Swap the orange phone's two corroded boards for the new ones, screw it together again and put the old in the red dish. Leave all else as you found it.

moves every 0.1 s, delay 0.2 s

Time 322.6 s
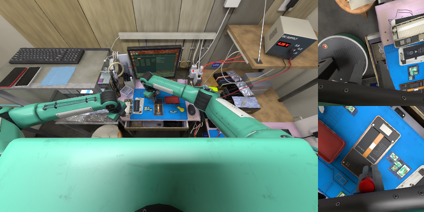C560 R495681366522597490455502411006e562610325 L445662322500600500542500591027e360593287 E500560

R501499499501444499500
R500499499501443499500e517489506
R501499499501443499500
R501499499501444499500
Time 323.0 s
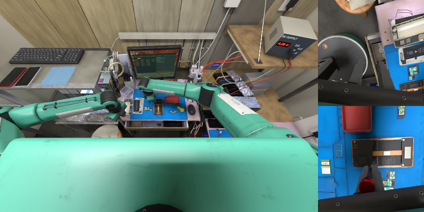C560 R495681366523596512537503407006e568604328 L445662322500600500542500591027e360593287 E500560

R501499500501444499500
R501500499501444499500
R501500499501450499500
R501500499501458499500
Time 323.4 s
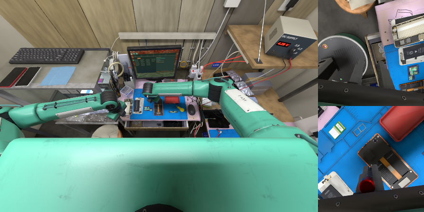C560 R495681366508596527593502465006e578597331 L445662322500600500542500591027e360592287 E500560

R501501499501469500500
R501501499500480500500
R501502498500490500500
hold
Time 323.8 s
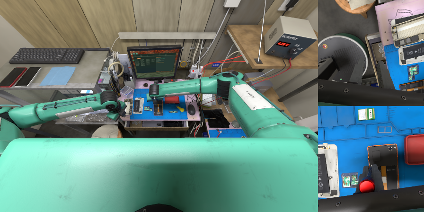C560 R495681366493596529598502519006e583592332 L445662322500600500542500591027e360592287 E500560

hold
hold
R501503499499512500500
R502505498499526500500
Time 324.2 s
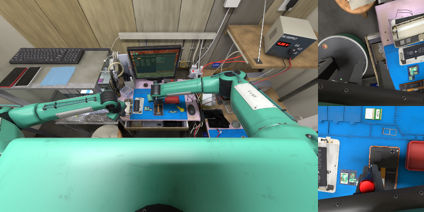C560 R495681366491595529597501525006e584592332 L445663322500600500542500591027e360593287 E500560

R502505498498541500500
R502505499498551501500
R502505499498557501500
R502505499498558502500e475524490
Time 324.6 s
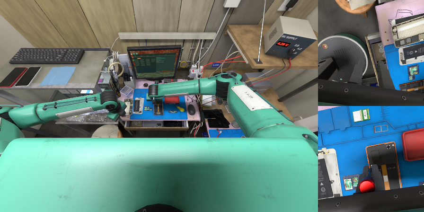C560 R495681366503596529599502483006e578597331 L445662322500600500542500591027e360593287 E500560

R502505499498557502500e476523489
R502505498499558502500e477520490
R502504498499558501500e479518490
R502504498499557501500
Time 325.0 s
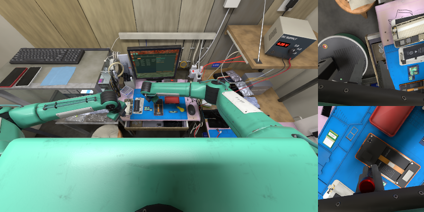C560 R495682367521596516554502416006e568605328 L445663322500600500542500591027e360593288 E500560

R502504498499558502500
R502504498499558502500
R502504498499557501500
R502504498499558501500
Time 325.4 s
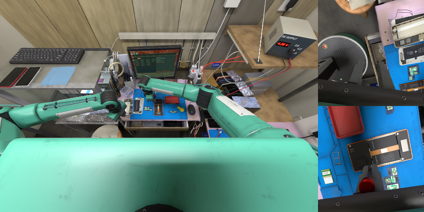C560 R495681366524597495476501403006e562610325 L445663322500600500542500591027e360593287 E500560

R502504498499558501500
R502504498499558501500e505518487
R501504498498558501500e508520485
R501504498498557501500e512520484
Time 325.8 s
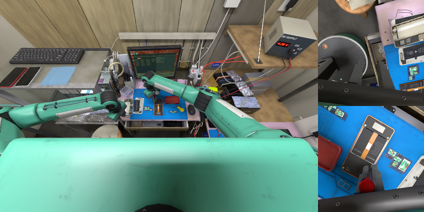C560 R495681366511597478412499452006e563616321 L445663322500600500542500591027e360593287 E500560

R501504498499557501500e515522482
R501504498499556500500e515523479
R502504498498546501500e511519481
R502503498498534501500e507514485
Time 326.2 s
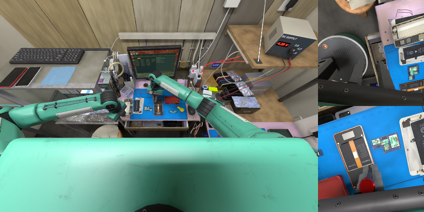C560 R495681366489597477405497532006e570624314 L445663322500600500542500591027e360593287 E500560

R502503498499519500500
hold
R501503498499502499500
hold
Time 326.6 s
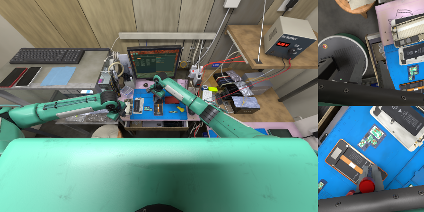C560 R495682366480596483425496566006e572628310 L445663322500600500542500591027e360593287 E500560

hold
R501501498
R501498499
R501495499
R501492499499499500500
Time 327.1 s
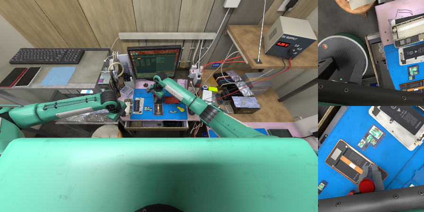C560 R495681366480596482425497567006e572628310 L445663322500600500542500591027e360593287 E500560

R501493499498489498500
R501496500496477497500
R502497502497462498500
R505497503499450499500
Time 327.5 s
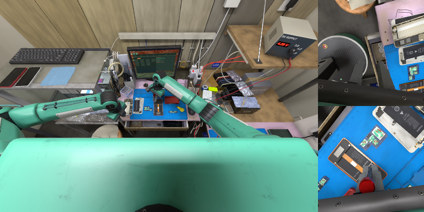C560 R495679366486596476415501553006e569624314 L445663322500600500542500591027e360593287 E500560

R506496503500444501500
R508495503500444501500e484480515
R509495504500444501500e487483512
R509495505500443501500e492484511
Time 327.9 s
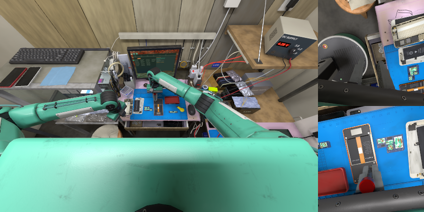C560 R497678368507596472402501479006e563615321 L445663322500600500542500591027e360593287 E500560

R509496506499443501500e498485509
R510497506499444501500
R511498506499444502500
R511499506499444502500
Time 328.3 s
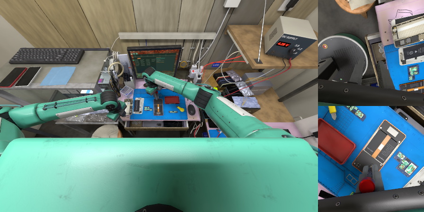C560 R501677371525596485450499413006e562608326 L445663322500600500542500591027e360593287 E500560

R510500505500445501500
R510501505500443501500
R509502506499444501500e525491503
R509503505499444501500
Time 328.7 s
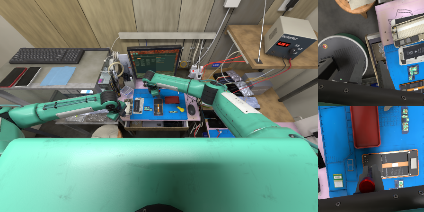C560 R505677373527596507531498405006e571603329 L445663322500600500542500591027e360593287 E500560

R508503505499443501500
R508503504499443501500
R507503503499443502500
R505502502499444502500
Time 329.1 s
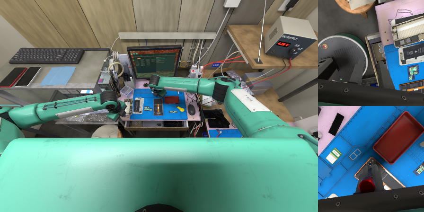C560 R508679376513597523591497458006e583598330 L445663322500600500542500591027e360593287 E500560

R504501502500444501500
R503500501500445501500
R502499500500455501500
R501499499500468501500
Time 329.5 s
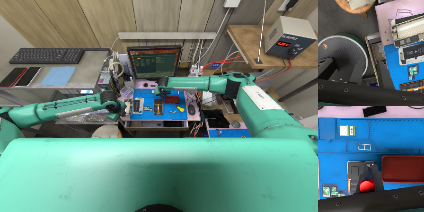C560 R510680377491597523592499539006e594591330 L445663322500600500542500591027e360592287 E500560

R501499499500482500500
hold
R500499499500499500500
hold
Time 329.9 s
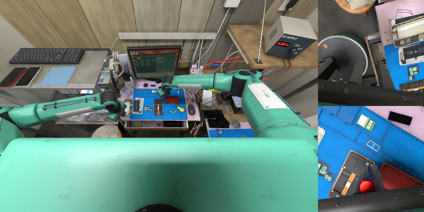C560 R510680377484597519576500565006e596589330 L445663322500600500542500591027e360592287 E500560

hold
R501501499
R501503498500501500500
R501504498
R501503499
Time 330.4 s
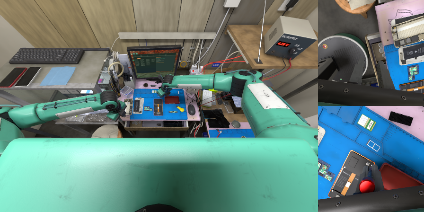C560 R510681377484597519576500565006e596590330 L445663322500600500542500591027e360592287 E500560

hold
hold
hold
R501499500
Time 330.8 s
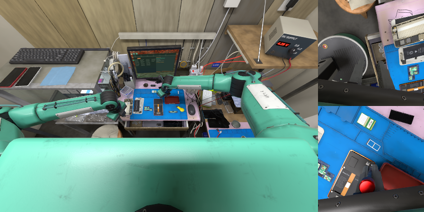C560 R510681377484597519577500564006e596590330 L445663322500600500542500591027e360593287 E500560

R501498500
R501500500
R501501499
hold
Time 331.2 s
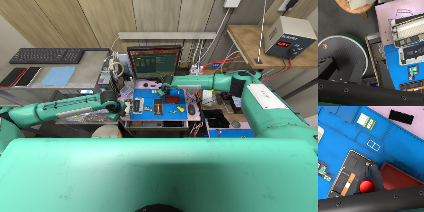C560 R510681377484597519577500564006e596590330 L445663322500600500542500591027e360593287 E500560

hold
hold
R501503499500512500500
R502505499500527499500
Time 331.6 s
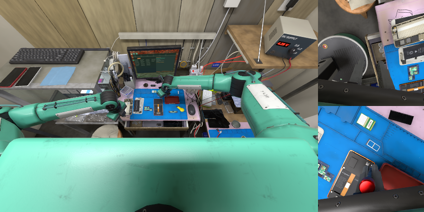C560 R510681377484597519577500564006e596590330 L445663322500600500542500591027e360593287 E500560

R502505499500542499500
R502505499500553499500
R502505499500559499500e476522497
R502505499500560499500
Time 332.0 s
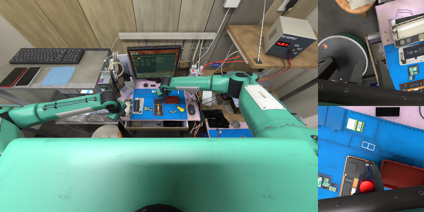C560 R510681378495597524597499524006e591594330 L445663322500600500542500591027e360593287 E500560

R502505499500561499500
R502505499501561499500
R502505498501561499500
R502505498501561499500
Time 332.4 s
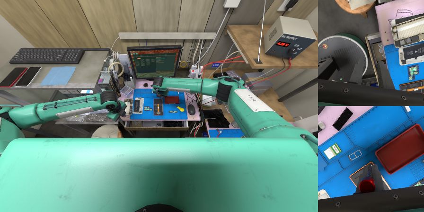C560 R510681378517597519581497441006e579601329 L445663322500600500542500591027e360593288 E500560

R502505498501561499500
R502505498501560499500e476515492
R502505498501560500500
R502505498501560500500
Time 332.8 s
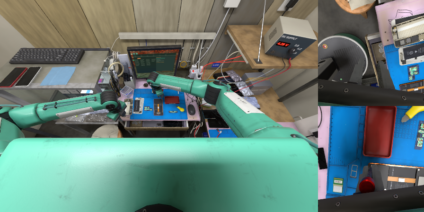C560 R510681377529596500506498400006e569606328 L445663322500600500542500591027e360593287 E500560

R502505498501560499500
R502505498501560499500
R502505498501560499500
R502505498501560499500
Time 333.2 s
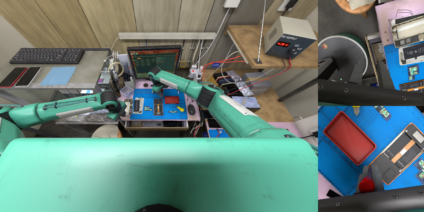C560 R510681377520596478427500431006e565609326 L445663322500600500542500591027e360593287 E500560

R502505498501560499500e513519487
R501505498501561499500
R501505498501560499500
R502505498501560499500
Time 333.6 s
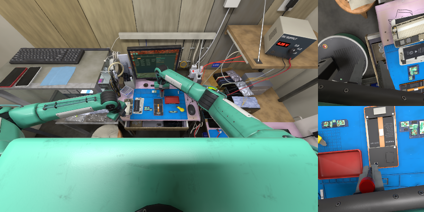C560 R510681377498596471401501512006e571616321 L445663322500600500542500591027e360593287 E500560

R502505498500561499500e518526475
R502505498500559499500e514527473
R502505498500548499500
R502505498500536499500
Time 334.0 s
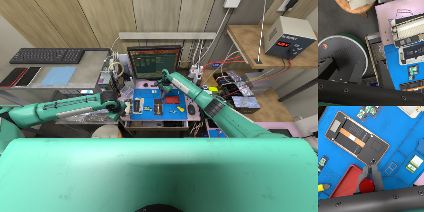C560 R509681377478596484445502583006e579626311 L445663322500600500542500591027e360593287 E500560

R502505499500520499500
hold
hold
hold
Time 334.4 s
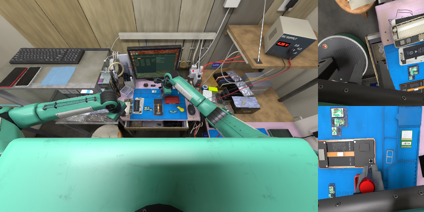C560 R509681377474597495485501599006e581630307 L445662322500600500542500591027e360593288 E500560

hold
R501502498500501499500
R501499499500500499500
R500498499500489500500
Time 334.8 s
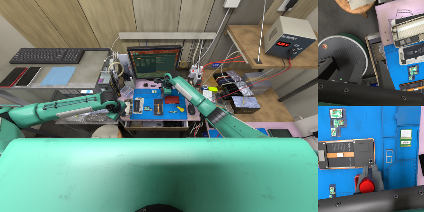C560 R509681377474596495485502599006e581630307 L445663322500600500542500591027e360593287 E500560

R500497499499476501500
R500498498499461501500
R501498499500449501500
R501498499500443501500
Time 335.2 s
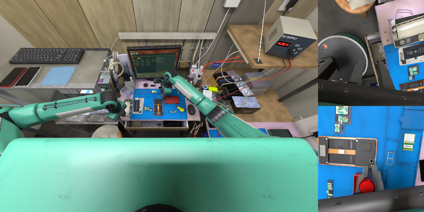C560 R509681377476596488463502593006e579625311 L445662322500600500542500591027e360592287 E500560

R501498499500443501500e476477522
R501499499500443501500
R501499499500442501500
R501499499500442501500
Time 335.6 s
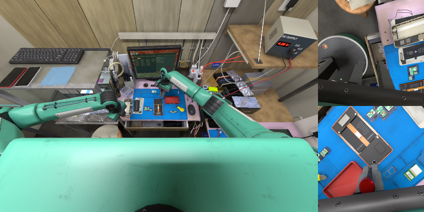C560 R509681376492596473407502536006e571616320 L445663322500600500542500591027e360592287 E500560

R501499499500442501500
R501498499500443501500
R501498499499442501500e493492505
R501499499499443501500
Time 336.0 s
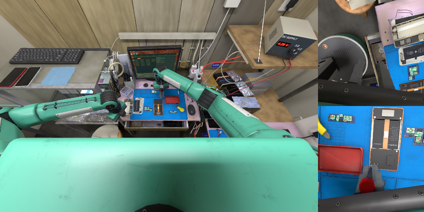C560 R510681377514596475412501453006e565609325 L445663322500600500542500591027e360593287 E500560

R501499499499443501500
R502499499499443502500
R501499499499443502500
R501499499499443502500
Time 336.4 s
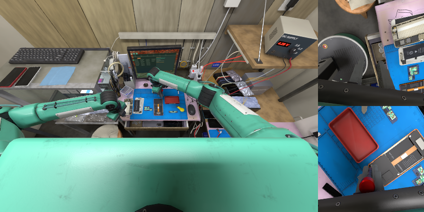C560 R510680377528596492476499403006e568606327 L445662322500600500542500591027e360592287 E500560

R501499500500442501500e522491503
R501499500500443501500
R500499499499443501500
R501499499499443501500
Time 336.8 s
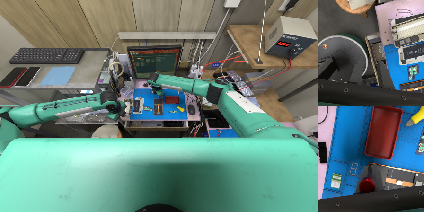C560 R510681377524596514557498418006e578602329 L445662322500600500542500591027e360592287 E500560

R501500499499443501500
R501499499499442502500
R500499499499443502500
R501499499500450501500
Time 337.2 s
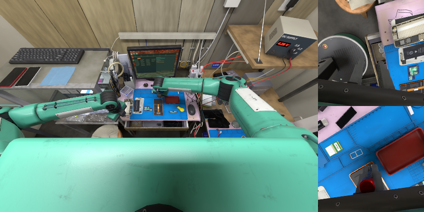C560 R510681377505597525599498488006e589595330 L445662322500600500542500591027e360592287 E500560

R501500499500458501500
R501501499500468501500
R501502499500479500500
R501501499500489500500
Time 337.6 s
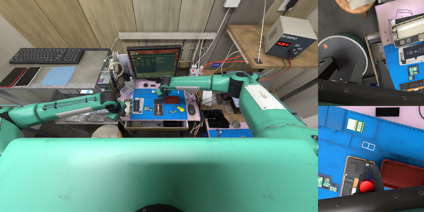C560 R510681377487597521585500553006e595590330 L445662322500600500542500591027e360592287 E500560

hold
hold
hold
R501500499
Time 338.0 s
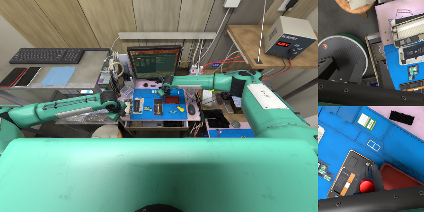C560 R510681377483597519576501565006e596590330 L445663322500600500542500591027e360593287 E500560

R501498499500501499500
R501500499
R501501499
R501502499
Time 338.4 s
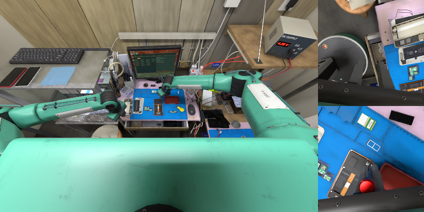C560 R510681377484597519576500565006e595590330 L445663322500600500542500591027e360592287 E500560

hold
hold
hold
R500500499500500500500
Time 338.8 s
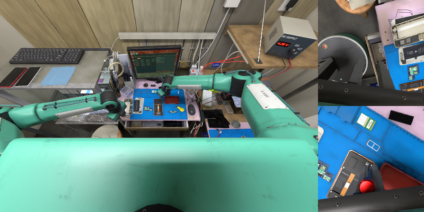C560 R510681377484597519576500565006e595590330 L445662322500600500542500591027e360593287 E500560

R500498499
R500500499
R501501499
hold
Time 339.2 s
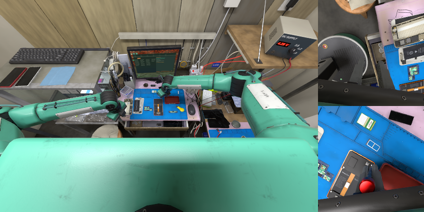C560 R510681377484597519576500565006e595590330 L445663322500600500542500591027e360592287 E500560

hold
hold
R501503499500513500500
R502505498500527499500
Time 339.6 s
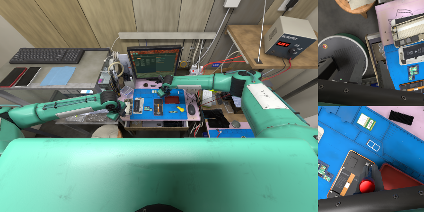C560 R510681377484597519576500565006e596590330 L445662322500600500542500591027e360592287 E500560

R502505498500542499500e487517497
R502505499500554499500
R502505499500560499500
R501505499500560499500
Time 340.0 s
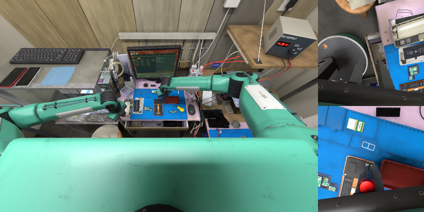C560 R510682377495597525597499525006e591595330 L445663322500600500542500591027e360593287 E500560

R502505499500561499500
R502505499500561499500
R502505499501561499500
R502505498501561499500
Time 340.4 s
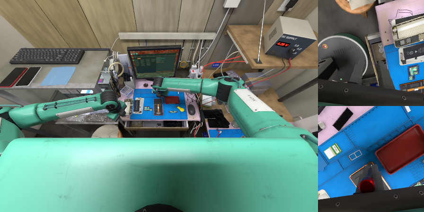C560 R510681378518596520581497442006e579601329 L445663322500600500542500591027e360593287 E500560

R502505498501560500500e474517493
R503505498501560500500e477516493
R503505498501560499500e480512493
R502505498501560499500e483510494
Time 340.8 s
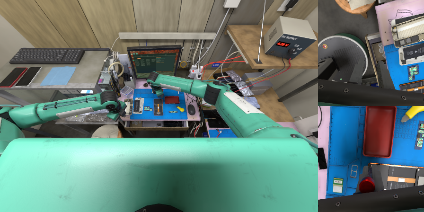C560 R510681378528596499506497400006e569606327 L445663322500600500542500591027e360593287 E500560

R502505498501560499500e489510494
R502505498501560499500
R502505498501561499500
R502505498501561499500
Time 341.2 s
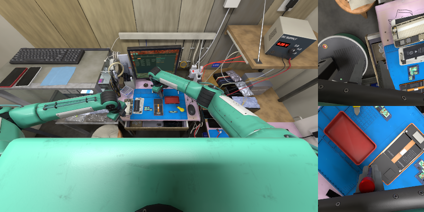C560 R510681377520596478428499431006e565610325 L445663322500600500542500591027e360593287 E500560

R502505498501560499500
R502505498500560499500
R502505498500561498500e519523481
R502505498500560498500e518527477
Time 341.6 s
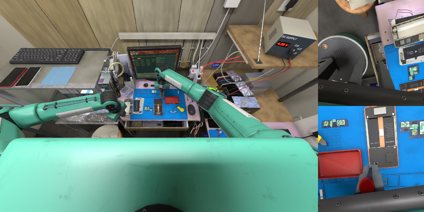C560 R510681377498596471401501511006e571615321 L445663322500600500542500591027e360593287 E500560

R502505498500562498500e518527474
R502505498500559499500e516525473
R502505498500548499500
R502505498500536499500
